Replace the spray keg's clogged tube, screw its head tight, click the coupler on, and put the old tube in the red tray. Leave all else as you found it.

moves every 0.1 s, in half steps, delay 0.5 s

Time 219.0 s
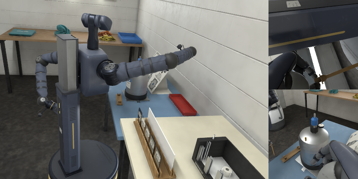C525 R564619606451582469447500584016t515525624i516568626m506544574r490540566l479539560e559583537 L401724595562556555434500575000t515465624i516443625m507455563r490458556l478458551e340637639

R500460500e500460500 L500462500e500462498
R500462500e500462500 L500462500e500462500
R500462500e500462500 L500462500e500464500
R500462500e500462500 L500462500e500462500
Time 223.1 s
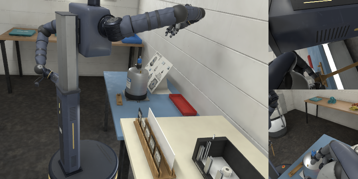C525 R564559606451582469446500584016t515525624i516568626m506544574r490540566l479539560e560521537 L401665596562556555434500575000t516464624i516443626m507455563r490457556l478458551e345583647

L458522597502512498500
L458522597502512498500
L458520599502512498500
L460518601502512498500
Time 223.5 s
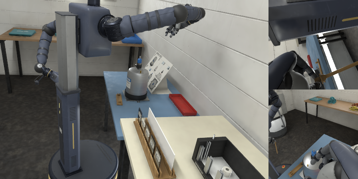C525 R564559606451582469446500584016t515525624i516568626m506544574r490540566l479539560e560521537 L395668609566555552438500579000t516464624i516443626m507455563r490457556l478458551e349582658

L466514601500510500500
L478506604500510500500
L490496606502508498500
L504486604502506498500
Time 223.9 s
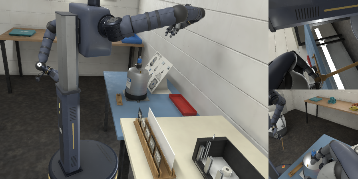C525 R564559606451582469446500584016t515525624i516568626m506544574r490540566l479539560e560521537 L386673631571553545446500584000t516464624i516443626m507455563r490457556l478458551e353578669

L520476600502506498500
L533466595
L545458587
L553454577502500498500
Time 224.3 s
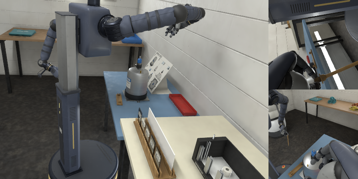C525 R564559606451582469446500584016t515525624i516568626m506544574r490540566l479539560e560521537 L380675654576552539454500589000t516464624i516443626m507455563r490457556l478458551e357575676

L559450573
L561448571
L561448571500498498500
L561448571
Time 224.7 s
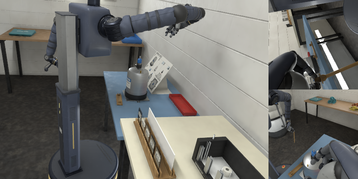C525 R564559606451582469446500584016t515525624i516568626m506544574r490540566l479539560e560521537 L386669675577551537457500590000t516464624i516443626m507455563r490457556l478458551e362568684

L559448571
L559448571502498498500
L561448571
L561448571
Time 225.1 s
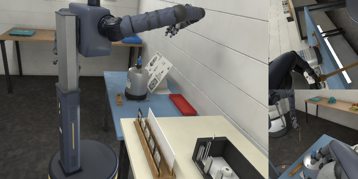C525 R564559606451582469446500584016t515525624i516568626m506544574r490540566l479539560e560521537 L399658692578550538457500590000t516464624i516443626m507455563r490457556l478458551e368556693

L561446569t501485495
L561448569
L561448571500498498500
L559448571
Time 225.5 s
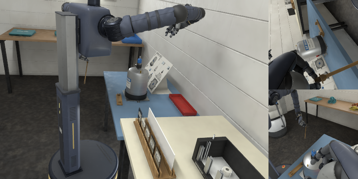C525 R564559606451582469446500584016t515525624i516568626m506544574r490540566l479539560e560521537 L413646708578549539455500589000t516464624i516443626m507455563r490457556l478458551e374544697

L559448571502498498500
L559448571
L561446571
L561448571
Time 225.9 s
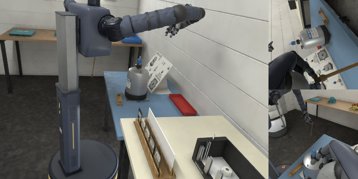C525 R564559606451582469446500584016t515525624i516568626m506544574r490540566l479539560e560521537 L425636721578549539455500589000t515464624i516443626m507455563r490457556l478458551e378536699

L563448567500496498500
L567446559502490498500
L575440547502484500500
L580438527500476500500
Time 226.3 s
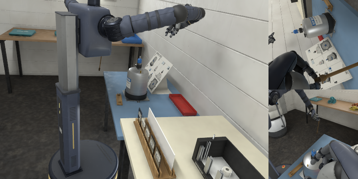C525 R564559606451582469446500584016t515525624i516568626m506544574r490540566l479539560e560521537 L439624737578548540454500589000t515464624i516443626m507455563r490457556l478458551e379534699

L582442503500470498500
L576448481502464498500
L563458463500462500500
L551466451500460500500
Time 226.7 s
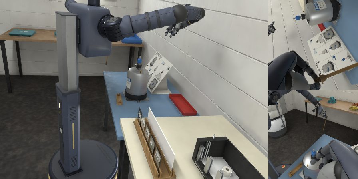C525 R564559606451582469446500584016t515525624i516568626m506544574r490540566l479539560e560521537 L455611753576547544450500586000t515464624i516443626m507455563r490457556l478458551e380537700

L539476451500466500500
L525486466500480500500
L516494480500488500500
L510496486498488500500
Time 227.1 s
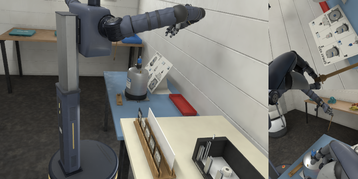C525 R565559606451582469446500584016t515525624i516568626m506544574r490540566l479539560e560521537 L473599753564547561431500572000t515464624i516443626m507455563r490457556l478458551e380529699

L512494484498490500500
L514492482500492500500
L514492482500490502500
L524488476500486500500
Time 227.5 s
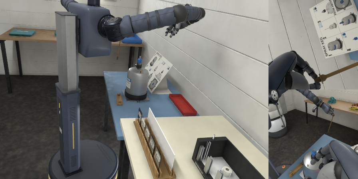C525 R564559606451582469446500584016t515525624i516568626m506544574r490540566l479539560e560521537 L479594745549547573417500556000t515464624i516443626m507455563r490457556l478458551e373531695

L537482463500474500500
L549472451500464500500
L551468447500462500500
L551470447500462500500e579548541
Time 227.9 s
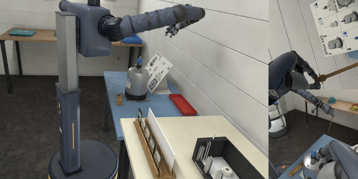C525 R564559606451582469446500584016t515525624i516568626m506544574r490540566l479539560e560521537 L482593742543548576413500549000t515464624i516443626m507455563r490457556l478458551e370540694

L549472449500460500500
L549472449500460500500
L549476449500462500500
L549474449500462502500
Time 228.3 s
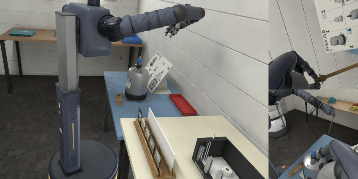C525 R564559606451582469446500584016t515525624i516568626m506544574r490540566l479539560e560521537 L490589733526549583405500530000t515464624i516443626m507455563r490457556l478458551e374548697

L549474449500460502500
L549474449500460502500e656514492
L549474449498460502500e648498482
L549478449498468502500e626454482
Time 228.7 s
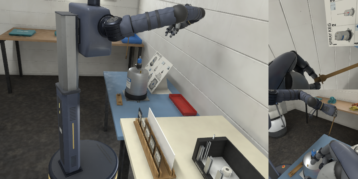C525 R564559606452582469446500584016t515525624i516568626m506544574r490540566l479539560e560521537 L500582722502549587400501501000t515464624i516443626m507455563r490457556l478458551e396559706

L537484459500478502500e584390493
Re500498502 L518486482500482500500e548366495
L508490490500484500500e536400487
L512492488498486500500e536430481
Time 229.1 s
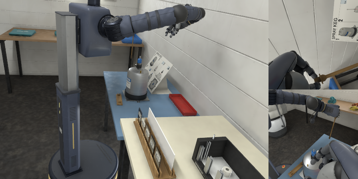C525 R564559606452582469446500584016t515525624i516568626m506544574r490540566l479539560e560521537 L509577711476549584404501472000t515464624i516443626m507455563r490457556l478458551e428566707

L518490484498486500500e540438475
L530486474498478500500e557422457
L541478459498470500500e579408431
L547472453500464500500e585416415
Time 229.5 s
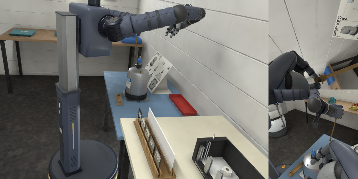C525 R565559606451582469446500584016t515525624i516568626m506544574r490540566l479539560e560521537 L516573703461549578410500456000t515464624i516443626m507455563r490457556l478458551e448547704

L547472451500464498500e581434407
L539476459500470498500e563454417
L528482472498476498500e545472435
L514490486498486498500e523486464
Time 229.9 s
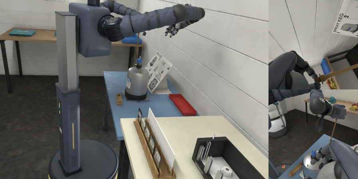C525 R564559606452582469446500584016t515525624i516568626m506544574r490540566l479539560e559521537 L520571698450549571418499443000t515464624i516443626m507455563r490457556l478458551e458531697

L504496496
hold
hold
hold
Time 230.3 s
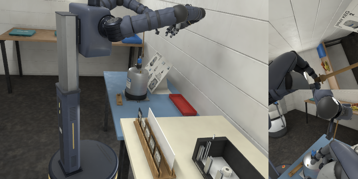C525 R565559606451582469446500584016t515525624i516568626m506544574r490540566l479539560e559521537 L529565688434550557435500424000t515464624i516443626m507455563r490457556l478458551e475516678

B500500496
B500500487
L500500498 B500500476
R502500496 B500500465
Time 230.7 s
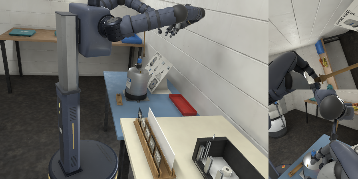C525 R564559606451582469446500584016t515525624i516568626m506544574r490540566l479539560e559520537 L530564687432550553438500421000t515464624i516443626m507455563r490457556l478458551e478515673

R502500494 L504498494 B500500454
R502500494500502500500 B500500445
B500500438
B500500432
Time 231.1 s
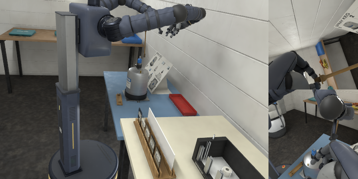C525 R565559604451582470448500585016t515525624i516568626m506544574r490540566l479539560e559520535 L532564685433551555437500423000t515464624i516443626m507455563r490457556l478458551e479515672

R498498498 L498500498 B500500428
B500500425
B500500423
L500498498 B500500423
